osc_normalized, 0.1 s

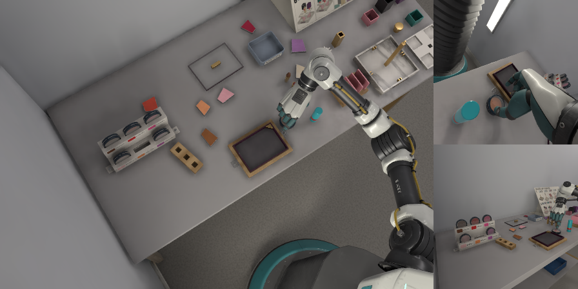R 440 -449 56, 4 13 -99, 11 99 13, 38, tips 18 12 125, 15 87 125, 6 44 75, -9 41 66, -22 39 60. Base. Camera 453 131 1485, 11 -26 -96, -89 -45 3

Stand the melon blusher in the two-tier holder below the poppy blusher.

[0.012, -0.015, 0.002, 0.000, 0.053, -0.085, 0.07, -0.006, -0.004, -0.003, 0.000, 0.000, 0.000, 0.000, 0.000, 0.000, 0.000, 0.000, 0.000, 0.000, 0.000, 0.000, 0.000, 0.000, 0.000]
